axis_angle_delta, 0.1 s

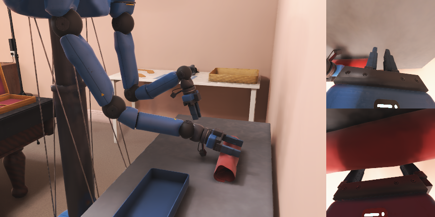R 716 -30 78, 97 1 -23, -1 100 0, 94. L 484 191 118, 31 1 -95, 18 98 7, 22. Base. Camera 815 -1122 568, -35 89 -29, 93 36 -1

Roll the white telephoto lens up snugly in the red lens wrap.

right position: -0.6 -0.2 0.9; rotation: -0.12 0.89 -0.44 1.1; gripper: 9.4
left position: 0.1 0.0 0.0; rotation: 0.27 0.96 0.02 0.1
